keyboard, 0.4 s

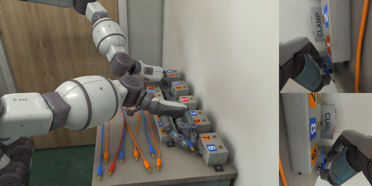R 147 489 581, 41 54 -74, 90 -8 44, 0, tips 21 44 152, 24 72 154, 9 56 79. L 94 494 1080, 35 50 79, -93 8 36, 0, tips 22 -48 151, 24 -76 155, 9 -56 79. Camera 1372, -1 47 88, 100 2 0

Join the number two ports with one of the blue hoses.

R> a2 r6 w1 x1 thumb 0 -1 1 index 1 1 0 middle 0 -1 2 L> a1 r6 s1 thumb -1 4 2 index -1 -6 3
